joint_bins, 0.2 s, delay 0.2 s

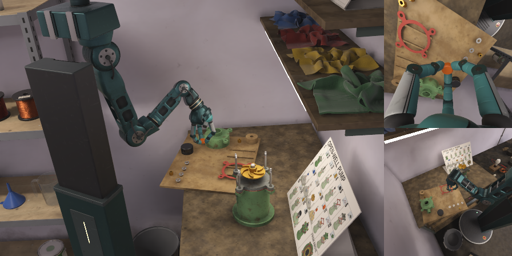R joints 28 5 118 -30 -95 -139, 359 -211 185, 0 1 -100, -17 99 1, 16, tips 0 -17 151, 13 8 150, -14 8 150. Torso joints 844. Base. Camera -928 -946 1041, 75 46 -47, 48 -87 -8

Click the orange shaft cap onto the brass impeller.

153 142 124 130 121 121 31 128 128 128 128 128 128 128 128 128 128 128 128 128
